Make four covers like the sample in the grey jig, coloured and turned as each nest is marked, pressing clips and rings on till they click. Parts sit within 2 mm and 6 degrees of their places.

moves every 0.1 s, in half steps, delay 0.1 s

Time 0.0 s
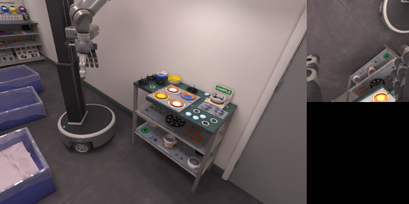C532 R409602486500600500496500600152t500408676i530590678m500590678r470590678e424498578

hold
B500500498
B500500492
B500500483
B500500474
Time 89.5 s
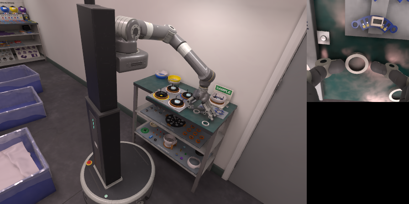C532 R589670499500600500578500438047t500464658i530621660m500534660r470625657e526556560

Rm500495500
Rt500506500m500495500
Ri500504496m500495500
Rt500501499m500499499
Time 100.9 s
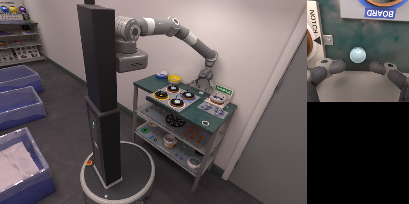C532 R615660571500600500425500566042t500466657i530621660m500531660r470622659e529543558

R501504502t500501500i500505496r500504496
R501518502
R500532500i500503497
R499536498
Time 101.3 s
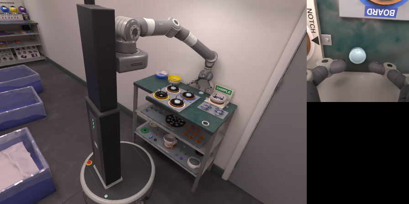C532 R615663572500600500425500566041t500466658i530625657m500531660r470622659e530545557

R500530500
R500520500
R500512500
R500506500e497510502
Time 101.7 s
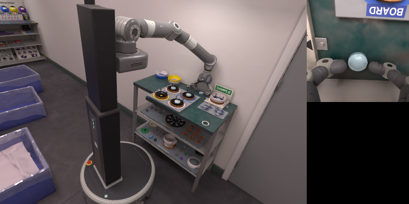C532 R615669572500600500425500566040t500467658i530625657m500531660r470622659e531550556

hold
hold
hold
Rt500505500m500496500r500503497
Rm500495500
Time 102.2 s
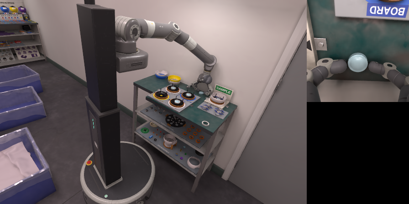C532 R615669572500600500425500566040t500467658i530625657m500530660r470622659e531551556

Rt500505500
Rt500504500m500495500r500503497
Rt500499500m500499500
Rt500500499i500496504m500497499r500501499
R500498500i500493506r500499501
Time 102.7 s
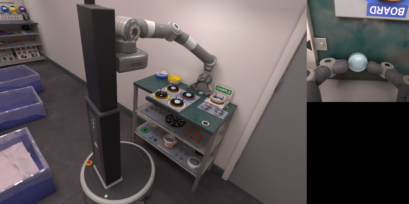C532 R615669572500600500425500566032t500471658i530625657m500526660r470621660e530551556

R497488499t500502499i500493506m500497499r500498502
R491476496r500498501
R470464490i500495504r500498501
R447454483499498498500r500498501
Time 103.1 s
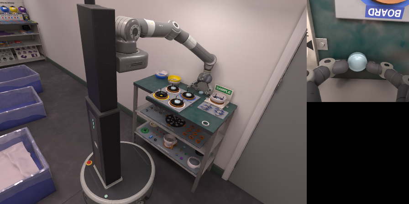C532 R613665571500600500425500566031t500471658i530618663m500525660r470617663e528544559

R424450476m500497499r500495504e439414542
R407452471r500494504e434414538
R397456467e432416530
R391460464e431414521
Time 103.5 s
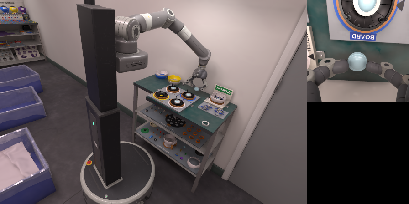C532 R598656566501600500424501565031t500471658i530614666m500525660r470613666e517530566

R387468461e451404500
R387476461e478390471
R390484462e500390451
R390490462e512400439
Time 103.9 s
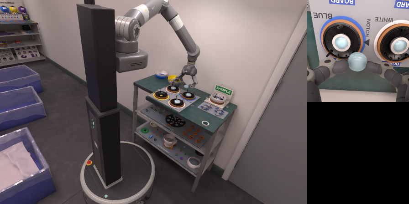C532 R574649558501600500424501565031t500471658i530614666m500525660r470610668e507507565

R388496463e522416433
R388500463e530432427
R391508464e543450424
R394516464e555470426
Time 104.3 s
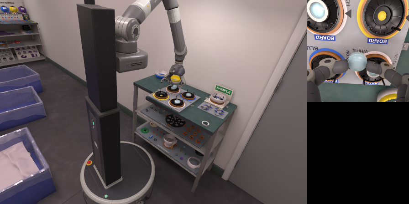C532 R546649549501600500424501565031t500471658i530614666m500525660r470610668e514485546

R411526470499498503500e564498440
R433536478e565522457
R458538488501500502500e554532474
R480532494
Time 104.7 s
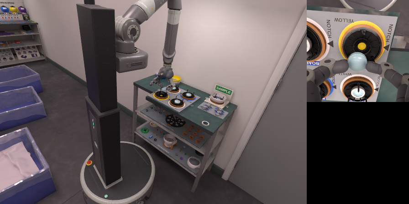C532 R529654544501600500424501565031t500471658i530614666m500525660r470611668e524486537

R493518497
R499506498
hold
hold
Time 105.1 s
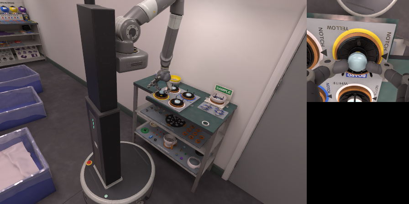C532 R527658543501600500424501565031t500471658i530614666m500525660r470611668e530491535

R498508501
R498518501
R500520500
R500520500
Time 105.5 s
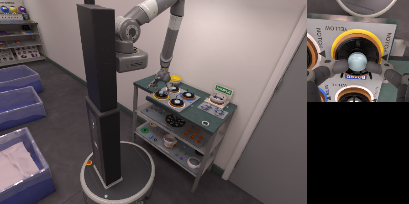C532 R526660543500600500424500565031t500471658i530614666m500525660r470611668e531493535

R500514500
R500508500
R500504500
hold
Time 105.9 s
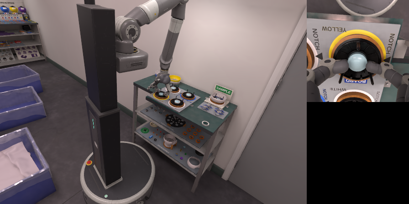C532 R526664543500600500424500565031t500471658i530614666m500525660r470611668e533496535

hold
hold
Rt500501500m500499500
Rt500500499m500499500
R500498500500502500500t500498500m500502500
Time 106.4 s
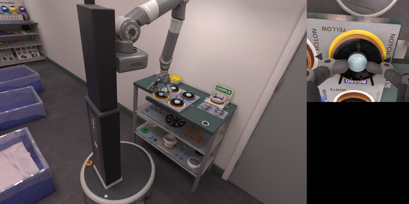C532 R526664543500600500424500565031t500471658i530614666m500525660r470611668e534496535

R502496499t500497500m500503500
R502492496t500494500i500502499m500507500r500503498
R506484494t500494500i500506495m500508500r500508494
R516476483500502500500i500507494r500510492
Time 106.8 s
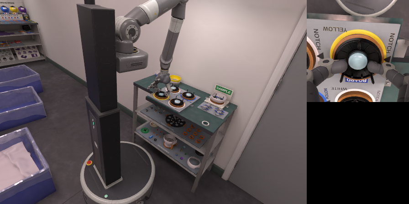C532 R527662542500600500425500566039t500467658i530616665m500530660r470612667e533495535

R528468469500506500500i500505496r500510493
R544466449500510500500
R559468436500514500500i500505496r500504497
R570476424500518500500i500505495
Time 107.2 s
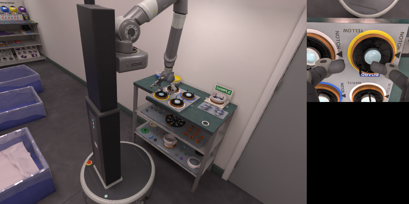C532 R535655534501600500428500570047t500464657i530620661m500534660r470623658e532489529

R575484416500518500500
R579492414500518500500i500504496
R581498415498520501500i500503497
R580504413498520501500i500503497
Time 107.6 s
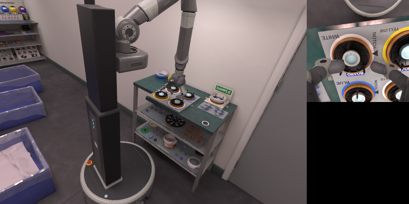C532 R551652516500600500439500579047t500464658i530620661m500534660r470624657e537485514

R579508414500520500500
R579510414500520500500i500503497e529522456
R579512414499518498500i500503497e527528464
R580514416499518498500i500503497e527532464
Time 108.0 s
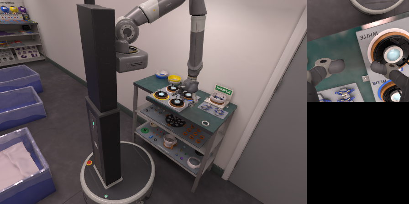C532 R569654497499600500452499588047t500464658i530618663m500534660r470624657e543489504

R579516414500518500500i500503497e529538463
R579518414499520498500i500504497
R573518420499518498500
R562516433499514498500
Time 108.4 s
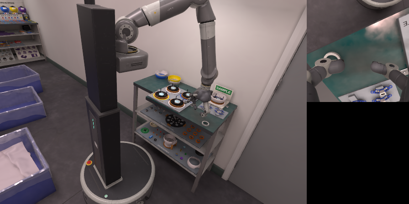C532 R586658478500600500465500594047t500464658i530617663m500534660r470624657e550497496

R549514446499512498500i500505496
R533510466500508500500i500505496
R520504479500504500500i500504496
R511502491499502498500
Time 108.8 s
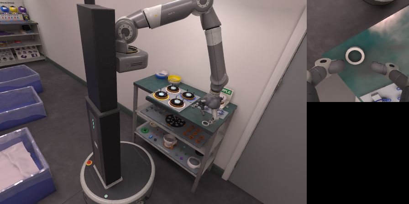C532 R596661467499600500472500596047t500464658i530623659m500534660r470624657e554505490

Ri500503497
R498500501i500503497
hold
Ri500505496
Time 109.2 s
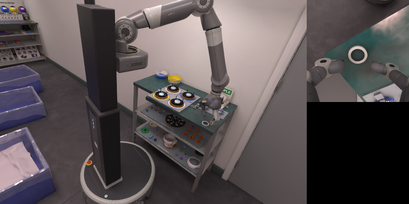C532 R597661466500600500473500596047t500464658i530621660m500534660r470624657e554506490

hold
R500508500i500503497e502508503
R498524501e507520500
R497534502502502499500e510526494
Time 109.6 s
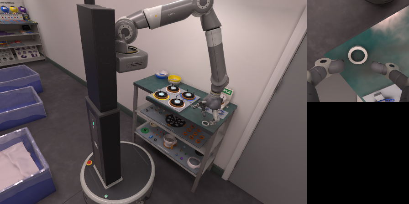C532 R597662466500600500473500596047t500464658i530625657m500534660r470624657e555506490

R498534501e509524492
R497526499e507520493
R498516501e504510495
R500508500
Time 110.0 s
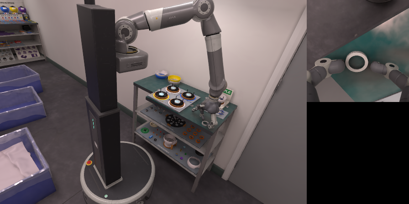C532 R596669467500600501474499596047t500464658i530625657m500534660r470624657e557512489

hold
hold
hold
Rt500504500m500495500
hold
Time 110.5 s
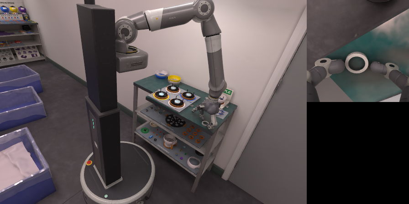C532 R596670467500600501474500596047t500464658i530625657m500534660r470624657e557512488

Rm500495500
Rt500506500m500495500
Rm500495500
Rt500501500m500499500
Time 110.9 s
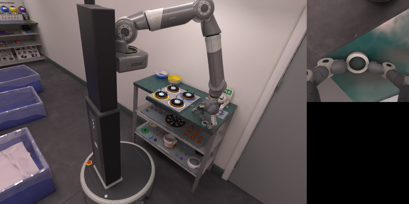C532 R596670467500600501474500596038t500468658i530625657m500529660r470624657e557512488

Rt500501499i500496504m500497499r500497503
Ri500493506r500494505
R498494501t500502499i500493506m500496499r500494505
R496480505
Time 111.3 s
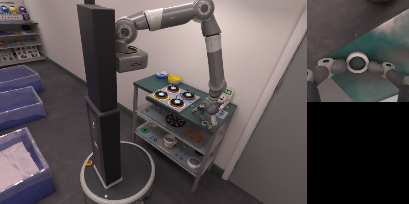C532 R596669467500600501474499596037t500468658i530620661m500529660r470620661e557512488

R484470517500496500500t500503499i500495503r500495504
R467464534500494500500i500496503r500495504
R449462555500492500500i500495503
R431462575498488501500i500496503
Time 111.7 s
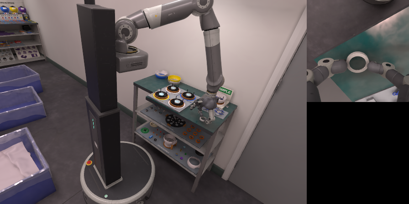C532 R591663472501600501471500596037t500468658i530614665m500528660r470615665e554505490

R421464586498486501500
R419468590500486500500
R420472587500486500500e465456550
R420476587499486503500
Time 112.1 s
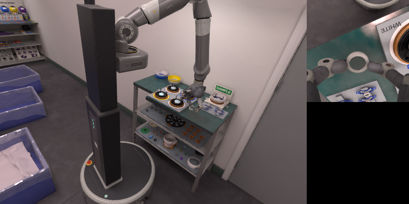C532 R574655491501600500461500592037t500468658i530611668m500528660r470614666e547492498

R419482590499486503500
R419488590501486502500
R420492587501486502500
R420494587500486500500
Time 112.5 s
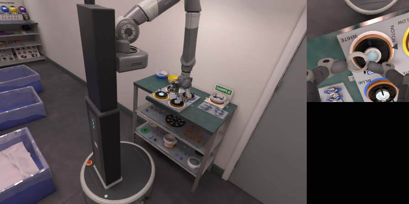C532 R556651511501600500451500587037t500468658i530611668m500528660r470614666e539485510

R418500588500486500500
R419504590501486502500
R423510585501486502500
R428516577501488502500
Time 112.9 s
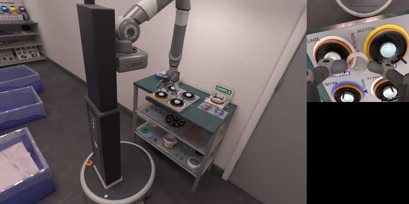C532 R538652530500600500442500581037t500468658i530611668m500528660r470614666e532484523

R441524564500490500500
R462528542500492500500e499530533
R480522521
R493510507
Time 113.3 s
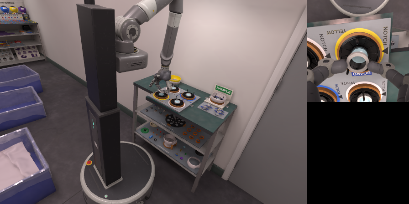C532 R527657542501600499436501577037t500468658i530611668m500528660r470614666e527488536

hold
hold
R502500499
hold
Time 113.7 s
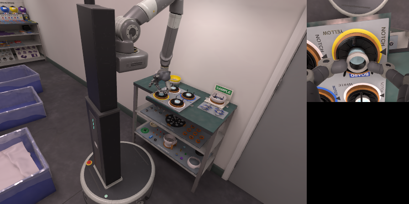C532 R526658543500600500436500577037t500468658i530611668m500528660r470614666e528490536

hold
R502500499
hold
hold
hold
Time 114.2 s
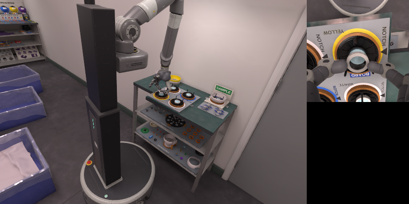C532 R527658543500600500436500577037t500468658i530611668m500528660r470614666e529490535

R500510500
R499518498
R500522500
R500520500503500501500
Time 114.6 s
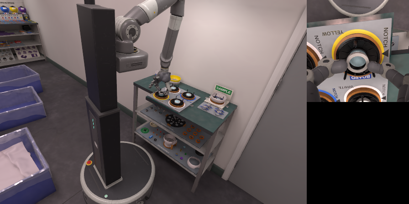C532 R527660543500600500437500577037t500468658i530611668m500528660r470614666e531492535

R499516498
R500508500
R500504500
hold
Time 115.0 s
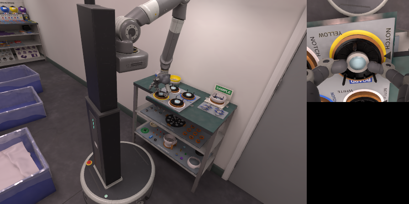C532 R527663543500600501436499577037t500468658i530611668m500528660r470614666e535496534

hold
Rt500502500m500497499
Rt500501500m500499500
Rt500499500m500501500
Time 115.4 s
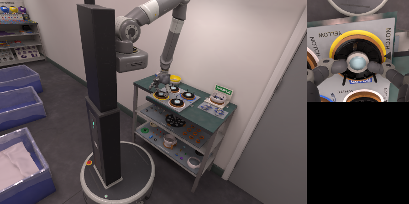C532 R527663542500600501436499577037t500468658i530611668m500528660r470614666e535496533

Rt500498500m500502500
Rt500496500m500504500
Ri500502499m500504500r500501499
Rt500498500i500508495r500506495
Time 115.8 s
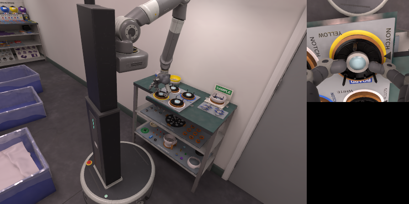C532 R527663542500600501436499577041t500466658i530611668m500531661r470614666e535496533

Ri500510492r500508493
Ri500509492r500508493
Ri500507494r500506495
hold
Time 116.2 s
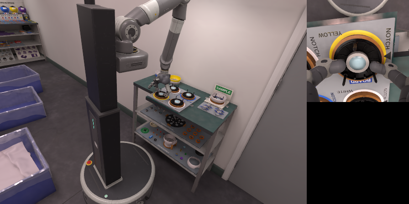C532 R527663542500600501436499577045t500465658i530621660m500533661r470621659e535496533

hold
Ri500501499
hold
R498500501
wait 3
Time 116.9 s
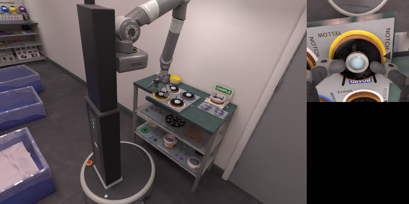C532 R526663543500600501436499577045t500465658i530625657m500533661r470624657e535496534

R500486500t500506500m500491500
R502470499t500510500m500487500
R509458495499504498500t500513500m500487500
R523454491499510498500t500502499i500499501m500498498r500499501
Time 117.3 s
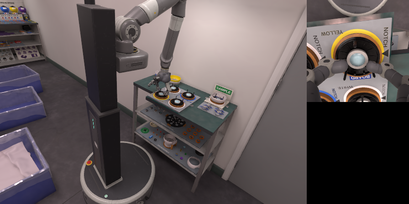C532 R527659542500600501437499577029t500471658i530625657m500524661r470624657e532493534

R543460483500520500500t500502499i500494505m500499498r500494505
R560470472498530501500t500501500i500501500m500498500r500501499
R581478464498540501500t500503500r500502498
R597484459500548500500t500504500e495498503
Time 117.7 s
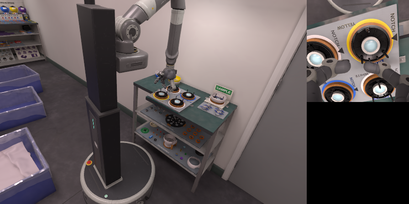C532 R537651538500600500452500588022t500475658i530623658m500520660r470622659e526484532

R604490452500552500500t500501499i500501500m500499499r500501499e502510511
R607492453500552500500t500502499i500495504m500497498r500495504e508520516
R607494453498552501500t500499500i500499500m500499500r500501500e514528515
R607496453497552499500t500501500i500499501m500498500r500497502e520536513
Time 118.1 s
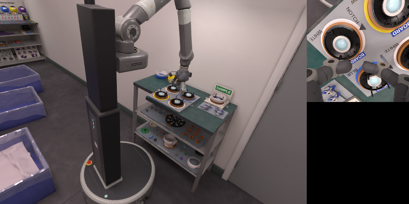C532 R561648528500600501490499600017t500477657i530621660m500518659r470622659e527486534

R607498453499554498500i500501499m500498500r500495504e525542513
R605498454500554500500i500505495m500499500r500501499e530548510
R607500453500552500500t500502500i500504496m500502501r500504497e534554505
R607502453499552498500
